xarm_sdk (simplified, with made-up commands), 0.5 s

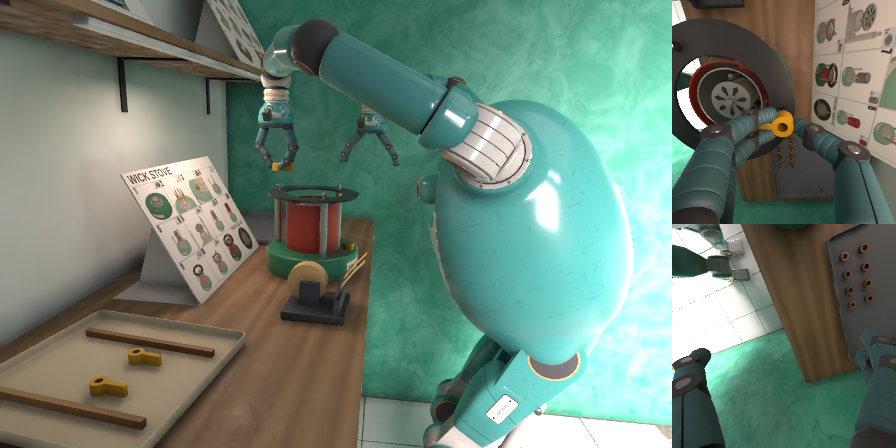R 401 -294 257, -1 -1 -100, 100 -7 -1, 126, tips 0 -86 139, 12 85 140, -12 84 140. L 549 29 270, -1 0 -100, 99 14 -1, 15, tips 0 17 145, 12 -15 146, -12 -15 146. Base. Camera 32 993 386, 33 -91 -24, -94 -35 4
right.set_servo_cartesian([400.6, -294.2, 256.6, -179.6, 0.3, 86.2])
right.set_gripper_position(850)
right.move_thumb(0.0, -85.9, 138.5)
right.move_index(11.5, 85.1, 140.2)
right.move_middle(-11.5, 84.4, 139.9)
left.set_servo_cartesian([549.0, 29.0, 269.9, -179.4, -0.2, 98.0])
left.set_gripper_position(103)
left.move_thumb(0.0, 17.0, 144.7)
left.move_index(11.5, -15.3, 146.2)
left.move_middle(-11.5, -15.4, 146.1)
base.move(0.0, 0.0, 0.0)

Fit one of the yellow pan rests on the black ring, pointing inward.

right.set_servo_cartesian([400.6, -293.8, 257.0, -179.6, 0.3, 86.2])
right.move_thumb(0.0, -85.9, 138.6)
right.move_index(11.5, 85.3, 140.1)
right.move_middle(-11.5, 84.5, 139.9)
left.set_servo_cartesian([549.7, 12.7, 258.5, -179.5, -0.1, 98.4])
left.set_gripper_position(4)
left.move_thumb(0.0, 8.2, 141.5)
left.move_index(11.5, -8.4, 144.0)
left.move_middle(-11.5, -8.5, 143.8)
